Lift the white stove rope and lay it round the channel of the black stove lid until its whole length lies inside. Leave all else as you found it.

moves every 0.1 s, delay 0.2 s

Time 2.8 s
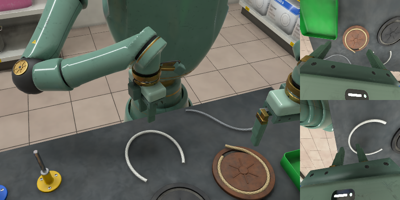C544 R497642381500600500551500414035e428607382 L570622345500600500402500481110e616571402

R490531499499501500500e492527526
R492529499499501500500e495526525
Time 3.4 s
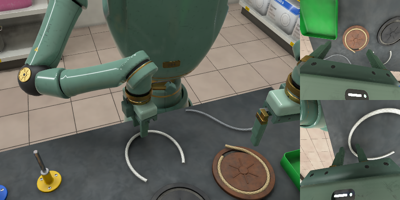C544 R492657380500600501549501413035e424620394 L570622345499600500402500481110e616571402

hold
hold
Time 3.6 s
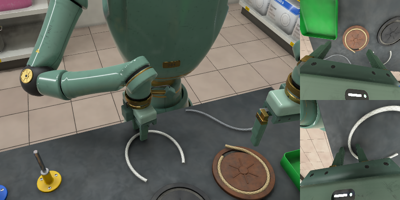C544 R492660380500600501549501413035e424622396 L570622345500600500402500481110e616571402

R500499500499500500465
hold
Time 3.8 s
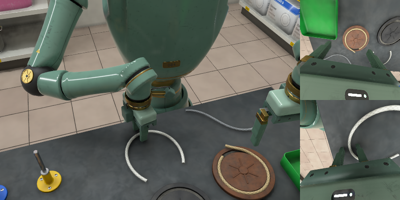C544 R492661380500600501549501413035e424622396 L570622345500600500402500481110e616571402

hold
R500500501
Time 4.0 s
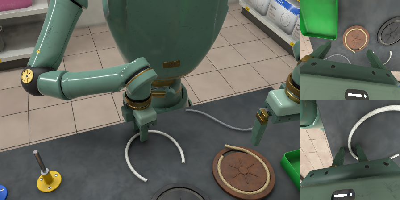C544 R492660380500600500549500413031e424622396 L570622345500600500402500481110e616571402

hold
hold
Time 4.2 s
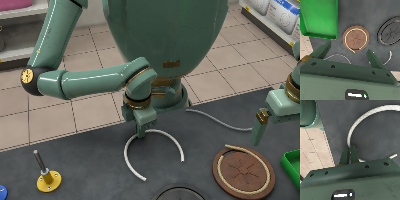C544 R492660380500600500549500413006e424622397 L570622345500600500402500481110e616571402

hold
R500493499
R501485498
R503475495
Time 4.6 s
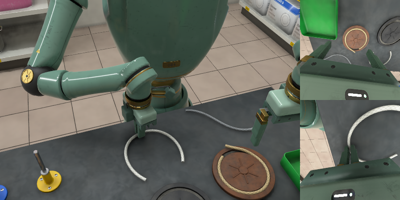C544 R492660380500600500549500413006e424622397 L570622345500600500402500481110e616571402

R505467491
R508459484500500499500e508470472
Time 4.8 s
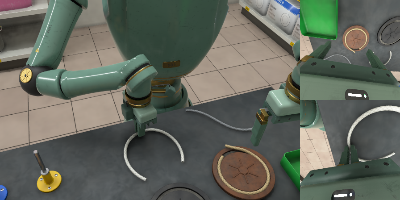C544 R492658380500600500549500413006e424620394 L570622345500600500402500481110e616571402

R511456478499501499500e512469472
R515458472497501498500
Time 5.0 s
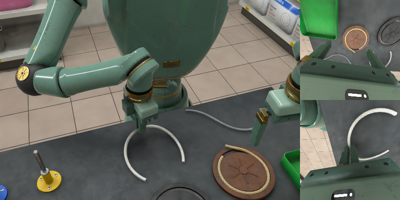C544 R493651378500600499549500413006e425615389 L570622345500600500402500481110e616571402

R518463468495501498500
R519468464493501497500e516474481
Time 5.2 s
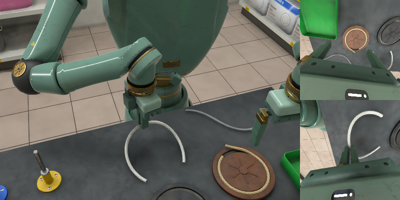C544 R495642373501600499548499412006e427609384 L570622345500600500402500481110e616571402

R520471460492502497500
R520474458491502496500
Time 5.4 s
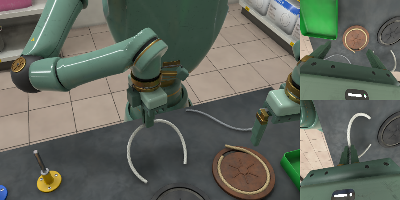C544 R499635367502600496547496412006e431603379 L570622345500600500402500481110e616571402

R520477457491502496500
R520481455491502495500
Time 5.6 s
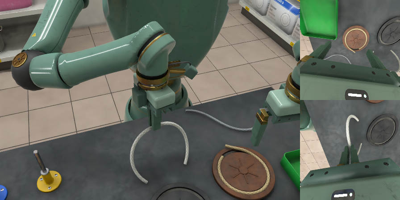C544 R503628359504600491546490412006e434598375 L570622345500600500402500481110e616571402

R519485453490502495500e528508499
R518490453490502495500e530513502
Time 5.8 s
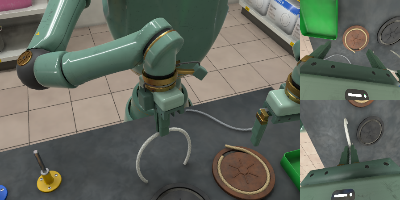C544 R507624350506599485545484412006e439596373 L570622345500600500402500481110e616571402

R517494455490502496500e529513503
R514498459490502496500
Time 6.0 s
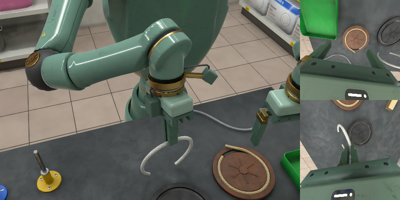C544 R512620340509597479543477413006e445596373 L570622345500600500402500481110e616571402

R512500463490502496500
R509501469491502496500
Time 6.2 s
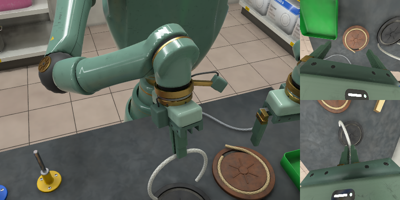C544 R515619331512596473541471414006e451598373 L570622345500600500402500481110e616571402

R507501474493502496500
R504501481495501497500
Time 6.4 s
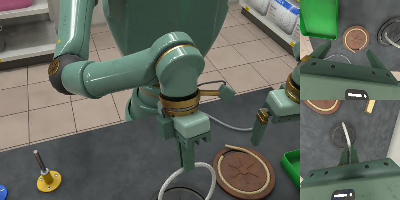C544 R518619323514594468539465415006e455600373 L570622345500600500402500481110e616571402

R502501487496501498500
R501501494
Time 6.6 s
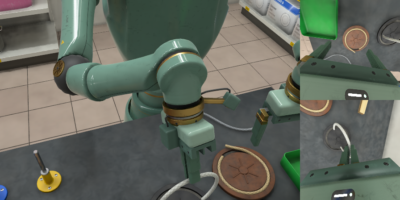C544 R520619317516592463537460416006e458600374 L570622345500600500402500481110e616571402

hold
hold
